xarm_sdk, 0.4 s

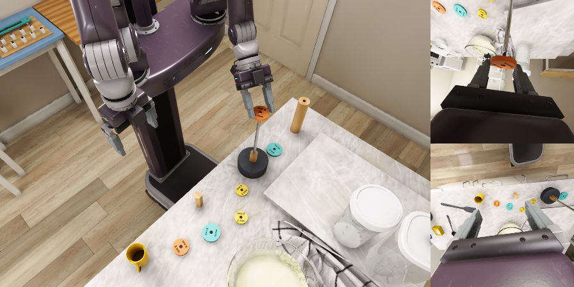R 275 -342 403, 0 0 -100, 0 100 0, 94. L 429 -28 312, 61 -36 -71, 51 86 0, 51. Base. Camera 697 -547 981, -37 43 -82, 78 63 -2
right.set_servo_cartesian([274.9, -341.9, 402.9, 180.0, -0.1, -180.0])
right.set_gripper_position(850)
left.set_servo_cartesian([428.9, -27.9, 311.9, -179.8, 44.9, 149.8])
left.set_gripper_position(458)
base.move(0.0, 0.0, 0.0)

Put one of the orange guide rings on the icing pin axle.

right.set_servo_cartesian([274.9, -341.7, 402.9, 180.0, -0.1, -180.0])
left.set_servo_cartesian([428.5, -27.8, 302.3, -179.8, 45.0, 149.8])
left.set_gripper_position(369)
base.move(0.1, 0.0, 0.0)
